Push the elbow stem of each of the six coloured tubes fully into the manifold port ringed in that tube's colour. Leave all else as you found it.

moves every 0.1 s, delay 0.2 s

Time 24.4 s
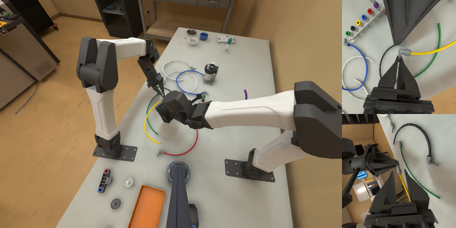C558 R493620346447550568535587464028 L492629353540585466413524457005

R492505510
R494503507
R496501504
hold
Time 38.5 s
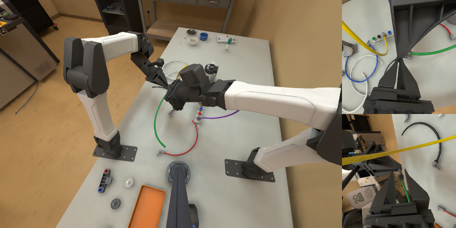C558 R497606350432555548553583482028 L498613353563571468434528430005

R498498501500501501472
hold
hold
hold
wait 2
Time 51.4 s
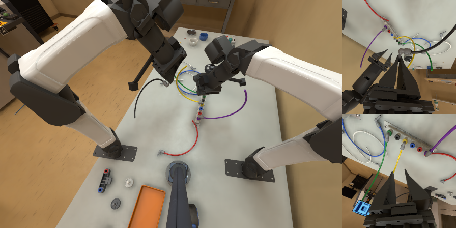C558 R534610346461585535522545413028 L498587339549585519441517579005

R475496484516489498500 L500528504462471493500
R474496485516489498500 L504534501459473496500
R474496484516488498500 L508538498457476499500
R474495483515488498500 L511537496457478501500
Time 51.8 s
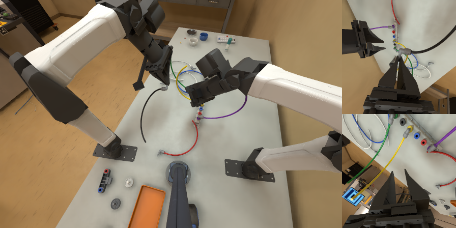C558 R524609340458578545535561429028 L497597340554584497420552532005

R475495480515488498500 L513535493457479503500
R477495479515489499500 L514533491457480505500
R480495480514490499500 L513529493460482506500
R483495482512491499500 L512525495466485506500
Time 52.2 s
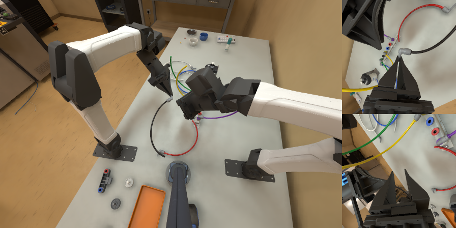C558 R514607333452570553547572448028 L502611337555575465417550476005

R487496485509493500500 L509519497474488504500
R492498489506496500500 L506513498481491503500
R495499494504498500500 L503507499489495502500
hold
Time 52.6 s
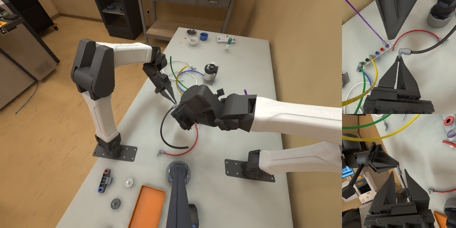C558 R509606327447563557552577462028 L505618335558563448421530447005

hold
hold
R496509506500500501500 L501501501
R492519512500501501500
R489521513
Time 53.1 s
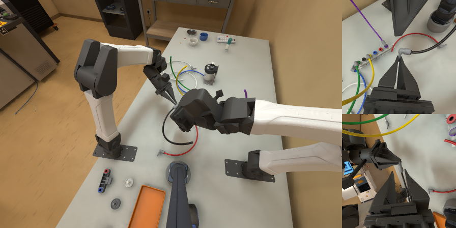C558 R508606327447562557552577463028 L506619335558562447421527445005

R491515511
R493509508
R496507506
hold
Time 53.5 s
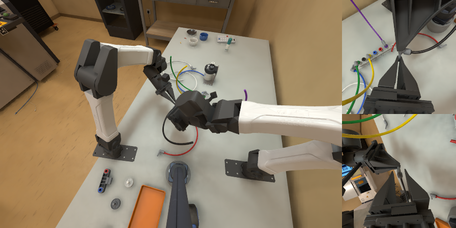C558 R505612331447562558551578463028 L506619335558562447421527445005

R499504501
hold
hold
hold
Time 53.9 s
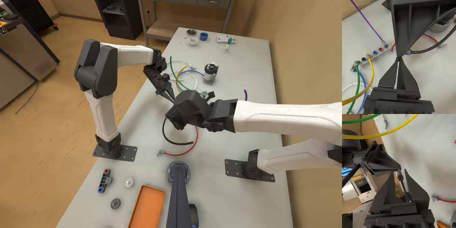C558 R504613332447562558551578463028 L506619335558562447421527445005

R500502500500500500472
hold
hold
R499502500499499500500
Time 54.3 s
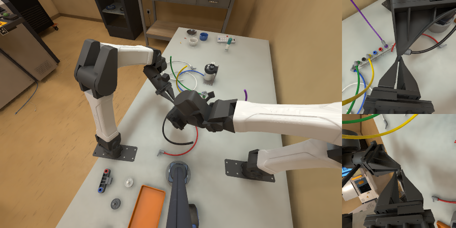C558 R504613332447562559550578463009 L506619335558562447421527446005

hold
hold
L501500501498499500515
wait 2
L502499500499499499500
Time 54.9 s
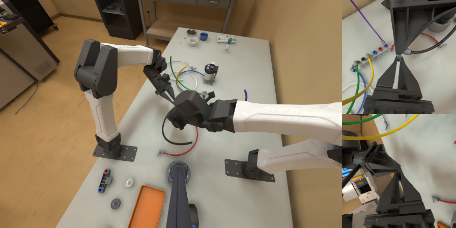C558 R504613332447562559550578463009 L505619336558562447421527445020

R502501501498500500500 L496498501502500500500
R509499505495501502500 L484496503509501502500
R522495509489504504500 L478501490518506506500
R535491512483507507500 L480511470527512511500
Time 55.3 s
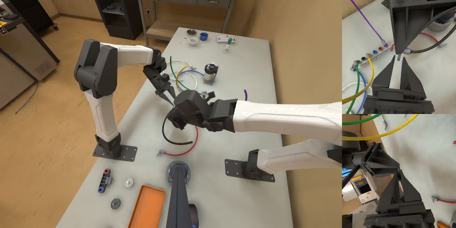C558 R506614333448563557550577460009 L503619336557565449420529447020

R543490513478511509500 L484519456532515513500
R548490513475514509500 L488522452536516514500
R549493514473516508500 L488519453536515513500
R548498517472519508500 L487513453536514511500
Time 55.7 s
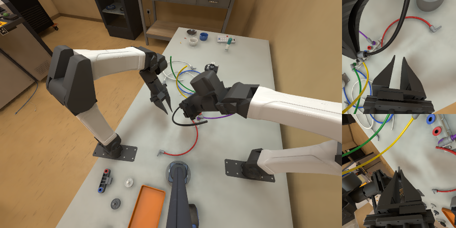C558 R522611338448572545536567435009 L497624321538589473408532477020

R545504521473520507500 L482509453534513508500
R542510523475520507500 L477510452532514504500
R539515524477519507500 L472516456530515501500
R537518524479520507500 L469521463528516498500
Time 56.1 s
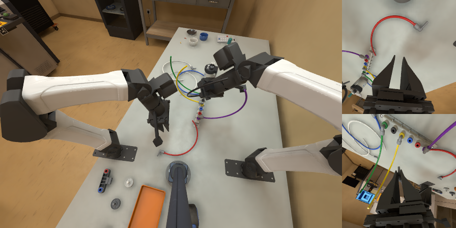C558 R539613346450581531510541409009 L491629302527596511404526510020

R528521526479521503500 L472519472528516498500
R513523525477522496500 L481508481530514500500
R497527522479521490500 L494501488528510504500
R483531513485516486500 L506500492523504508500
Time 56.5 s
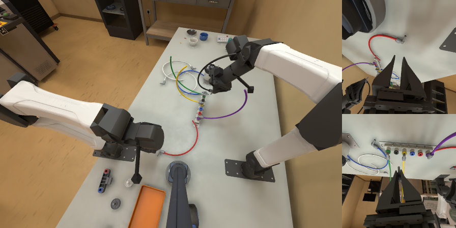C558 R550621356454586520482513402009 L482634290535585539410519540020

R480530504491509487500 L510503495515500508500
R488526498495504491500 L506508497508500505500
R496519497497502496500 L501509500
R499513498 L500508500
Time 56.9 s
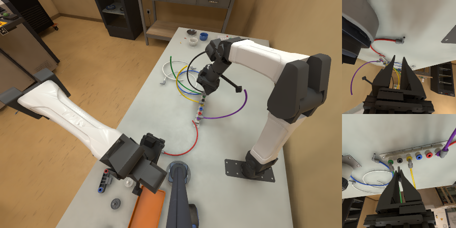C558 R544632360471595513468503405009 L484636288530576557411501546020

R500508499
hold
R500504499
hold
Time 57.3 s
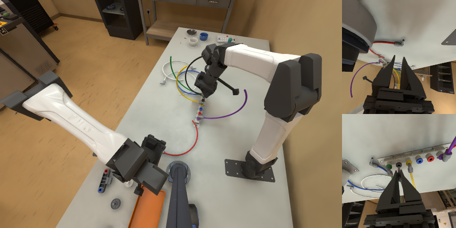C558 R544634359471595512468502405009 L484637288530576557411500546020

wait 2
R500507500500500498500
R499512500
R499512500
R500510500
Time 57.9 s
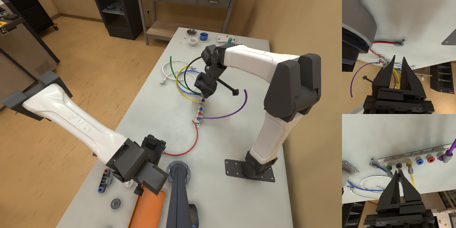C558 R544636359473595512468503405009 L484637288530576558411500546020

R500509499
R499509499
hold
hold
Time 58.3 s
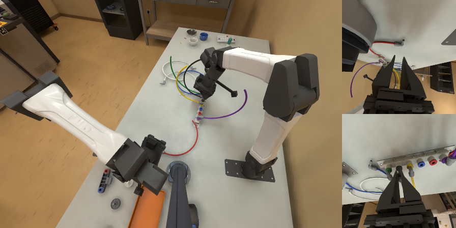C558 R544638359472595513468503405009 L484637288530576558411500546020

hold
R506523490494501496500
R512537480488501493500
R516544472484500491500
R518548465481500490500
R522554459478501488500
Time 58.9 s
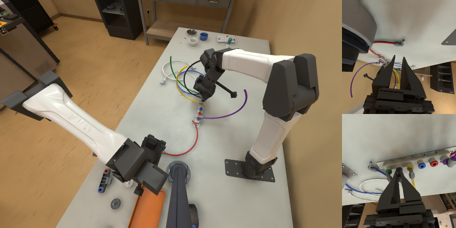C558 R544640359473596512467503406009 L484637288530576558411500546020

R525558454475501486500
R529560449472501485500
R532564445470501483500
R532564444
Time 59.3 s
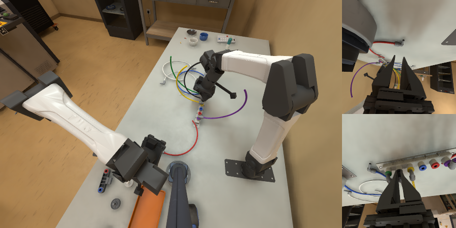C558 R544642358473596511468501405009 L484637288530576558411500546020

hold
R533560445471501483500
hold
hold
R520535466482501490500
R509511485493500496500
R501497498500500500500
R497488507504500502500
R499492505
R501499501501500500500
R500501499500500500500
hold
hold
R500500500500500500511
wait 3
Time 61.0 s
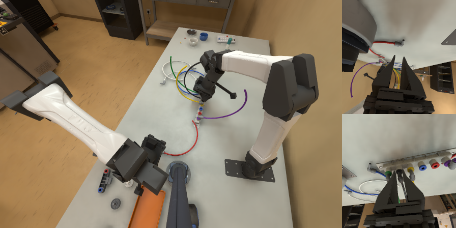C558 R544641359472595513467503406020 L484637288530576558411500546020

R502494499500500501500 L499507500
R505482498501499502500 L498516501499499501500
R511473491501497506500 L496523502498499501500
R519471480502492512500 L496524501497499501500
R519476474503489514500 L497522502
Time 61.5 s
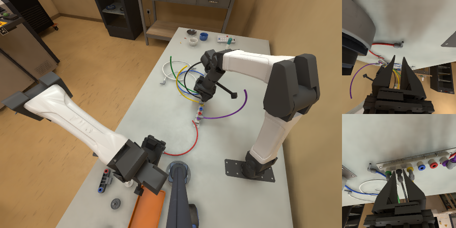C558 R545638358471595512468502405020 L484641288529577557411500545020

R510484473504487511500 L499518502
R496488478504486508508 L500514502
R490488482505487507500 L500510502
R490488487505490505500 L500507502500500500480
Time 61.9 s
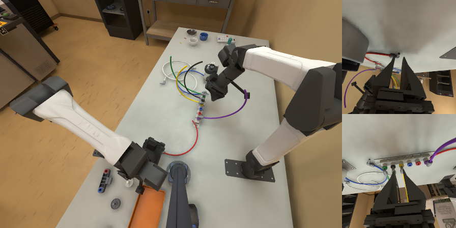C558 R550629350454588511482503402020 L483649289528578556410501544020

R494493492503494503500
L500503501
hold
hold
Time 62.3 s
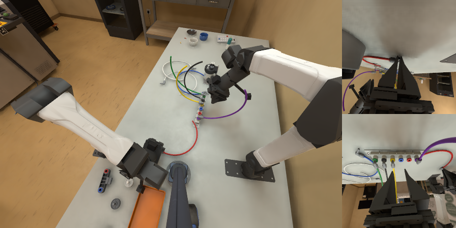C558 R547625346448585510493508401028 L483651289528578556410500544005

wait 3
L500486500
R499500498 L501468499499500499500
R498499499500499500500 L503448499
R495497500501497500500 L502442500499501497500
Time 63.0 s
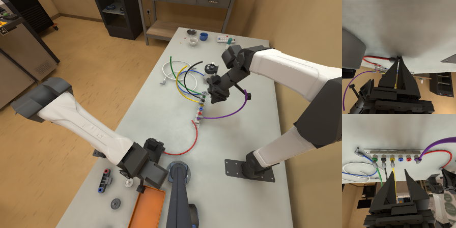C558 R547625346448585510493508401028 L483648289528578556410500545005

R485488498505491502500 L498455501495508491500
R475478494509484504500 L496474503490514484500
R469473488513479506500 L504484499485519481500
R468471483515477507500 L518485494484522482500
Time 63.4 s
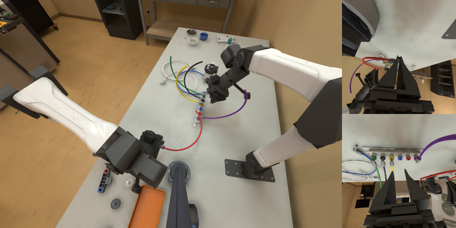C558 R544623345446584509501511401028 L483629289538578550414510550005

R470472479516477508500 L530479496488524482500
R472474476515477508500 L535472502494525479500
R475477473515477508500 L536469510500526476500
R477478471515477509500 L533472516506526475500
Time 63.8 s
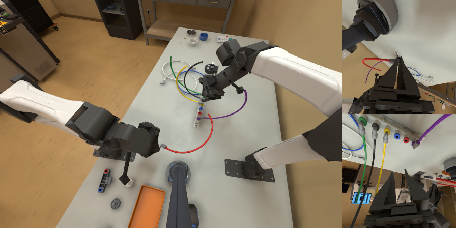C558 R532612339436577507528532409028 L490623287566573518437540567005

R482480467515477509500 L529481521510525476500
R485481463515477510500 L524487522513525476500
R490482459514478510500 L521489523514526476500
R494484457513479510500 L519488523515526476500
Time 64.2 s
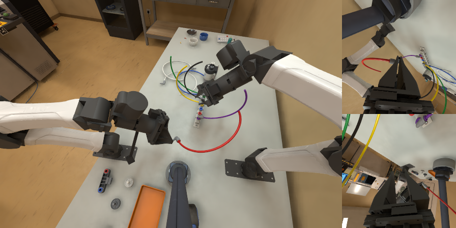C558 R523604327427568501548553430028 L503614293587548494479549585005

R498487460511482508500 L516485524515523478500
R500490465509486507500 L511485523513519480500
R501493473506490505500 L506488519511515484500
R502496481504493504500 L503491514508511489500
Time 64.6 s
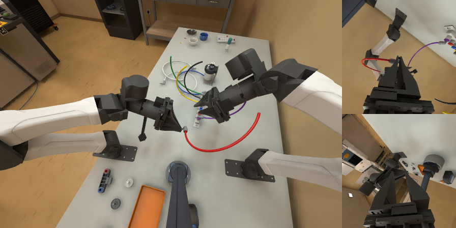C558 R521597312420559492556569454028 L510608302593523471521531593005

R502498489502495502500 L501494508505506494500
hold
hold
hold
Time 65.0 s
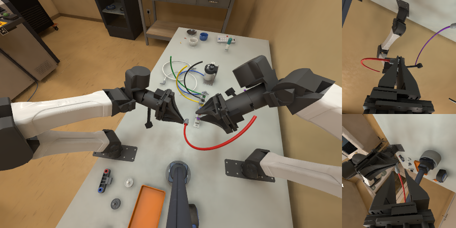C558 R522596306418556488556574462028 L511606307591515461535520591005

hold
R492499500498498493500
R484498501497496487500
R479500502498496487500
R481505500499498492500
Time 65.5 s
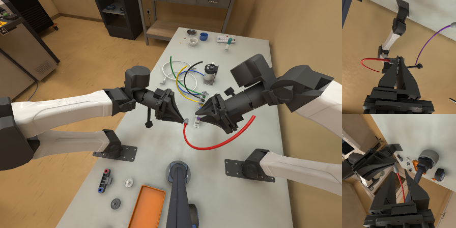C558 R518595306423562484563568463028 L511606307591515461535520591005

R485511498499500495500
R488512498
R491511498
R494509499
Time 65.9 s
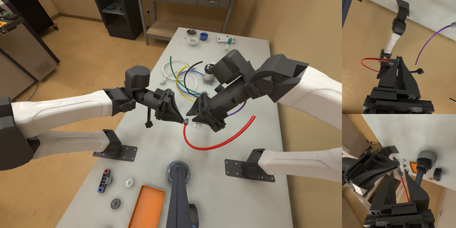C558 R512598306429568482569563463028 L511606307591515461535520591005

R497506499499500499500
hold
hold
R499501500
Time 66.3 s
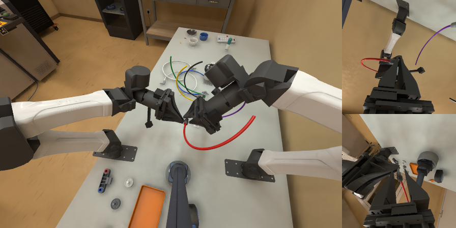C558 R511600305429568482569562463028 L511606307591515461535520591005

hold
hold
R500500500500500500472
hold
hold
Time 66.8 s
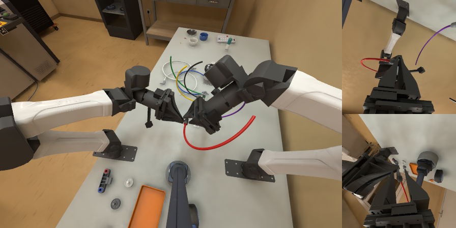C558 R511600305429568482569562463015 L511606307591515461535520591005

hold
hold
hold
hold
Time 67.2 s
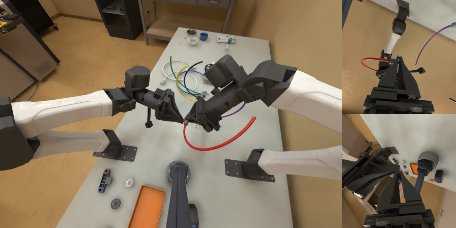C558 R510600305429568482569563463009 L511606306591515461536520591005

L501497501501500499515
hold
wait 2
R501502502499501499500 L495498504502501499500
R502502505498503498500 L486499507503501499500
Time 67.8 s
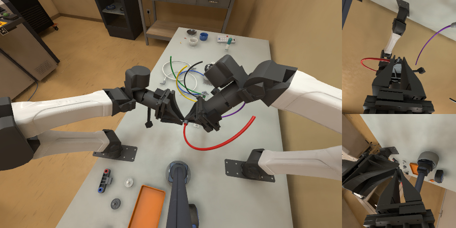C558 R510600305429568482569563463009 L511606306591515461536520591020

R507506515494510496500 L480499508506501498500
R516512531489520492500 L479499505511501496500
R525518542484529490500 L485500502516501496500
R531522545481533489500 L493502498518501496500
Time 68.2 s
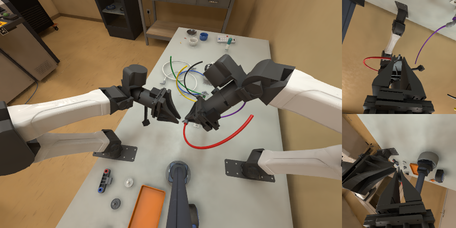C558 R512602309430569485567558454009 L505607309591516461537515592020

R534524543480535487500 L499504495519501496508
R532527538481535485500 L500503495520502496500
R529529533483535483500 L502499498521502498500
R527530529485536479500 L507493504521501500500
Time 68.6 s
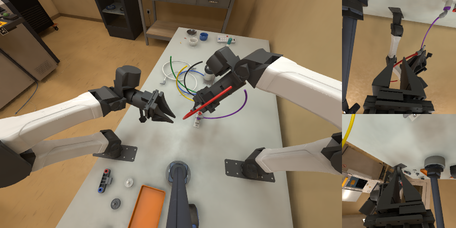C558 R524611326438578496545532417009 L503607308591520464539489592028

R521532523488532479500 L510488508519501500500
R515536516491524482500 L508487510518500500500
R511535509494516488500 L504491509515500501500
R506526505497508494500 L502495506510500501500
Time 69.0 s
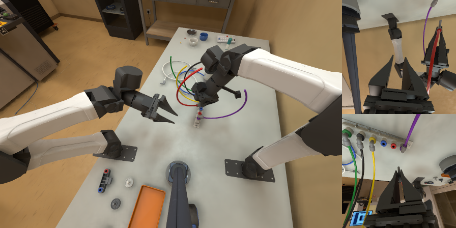C558 R533624336460592503509507401009 L505605310591528468540465585028

R504517502499504498500 L501497504506500500500
R501511500 L500498502503500500500
R500508499
hold
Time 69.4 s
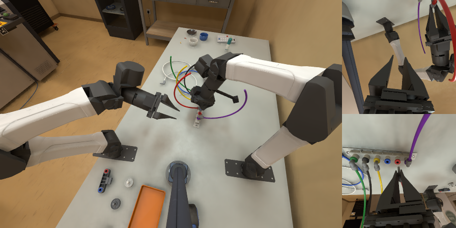C558 R536632338467594503498503400009 L506603312591532473540455580028

hold
R502502501
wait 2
R499503502500500499500
R498504503
R499505504
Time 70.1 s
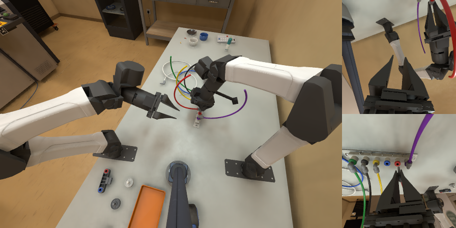C558 R535633338467594503499503400009 L506603312591532472540455580028

R498504504500500499500
R497503503500500499500
R498503503
hold
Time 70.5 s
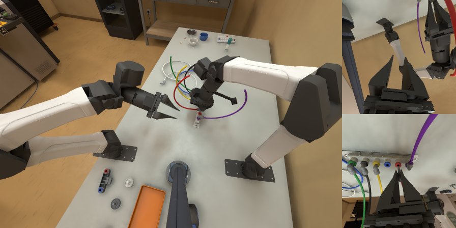C558 R535635338469595502499502400009 L506603312591532472540455580028

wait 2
R500502501500500500500
R501505500
R500508499499500500500
R500510499
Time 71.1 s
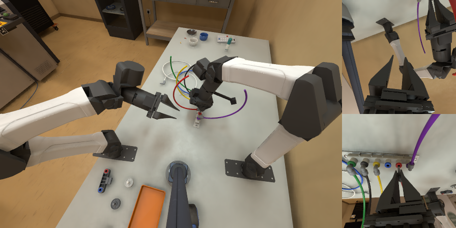C558 R535636339469595502498501400009 L506603312591532472540455580028

R499509500
R500509500
hold
R501507500
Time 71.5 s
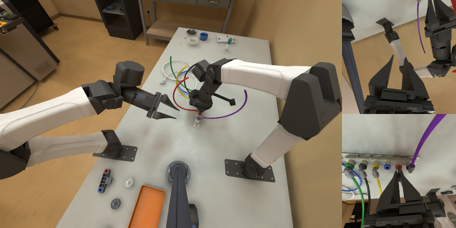C558 R535638338468595501498501400009 L506603312591532472540455580028

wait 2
R508519492495500496500
R514530484492500493500
R518536478489500490500
R523538473486501488500
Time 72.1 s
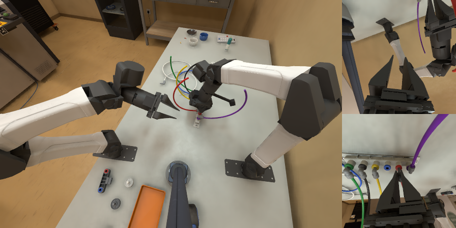C558 R535639338469595501499501400009 L506603312591532472540455580028

R528542469483501486500
R531546465481501484500
R534549462480501482500
R537552459478501480500
R538551458
R538545459479501481500
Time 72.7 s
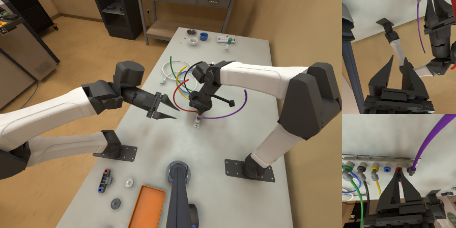C558 R536643337470596499499498400009 L506603312591532472540455580028

R538546459
hold
hold
R524526475487501488500
R510508489495501495500
R502497498500501500500
R498488506504501503500
R498492504503500502500
R500497500501500500500
R500498499500500500500
R501498500
hold
hold
R501498500500500500511
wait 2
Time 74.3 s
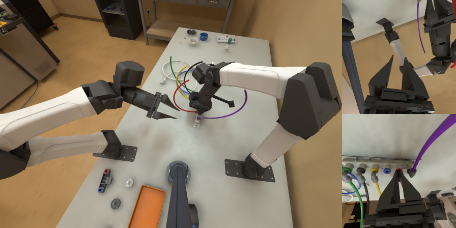C558 R535641338468595501499501400009 L506603312591532472540455580028

hold
R503490502501502502500 L501498501502500500500
R508476505501505504500 L502496502505501500500
R519468512503512509500 L503494504508502501500
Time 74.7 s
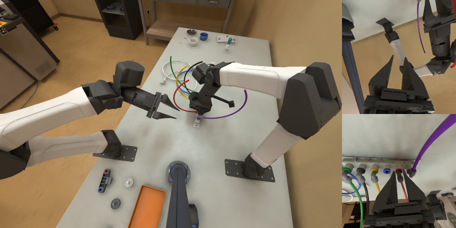C558 R536640338468595502498501400020 L506603312591532473540454579028

R534470520505521516500 L504491506512502502500
R542479531506530518500 L505489508516502502500
R542489544505536516500 L507486509520503502500
R527499553502537510500 L508483511523504502500
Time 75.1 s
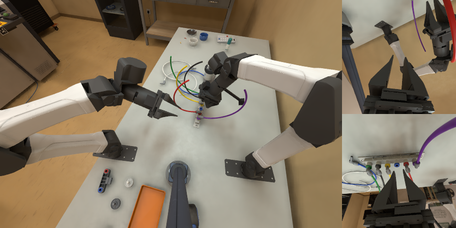C558 R548630346455587518471504404020 L507600314589538476543443570028

R512507558498537504500 L509481513525505503500
R500511559497534501500 L508481513524505504500
R496511556498531500500 L506483511522505505500
R497514541499524499500 L504487510518504505500
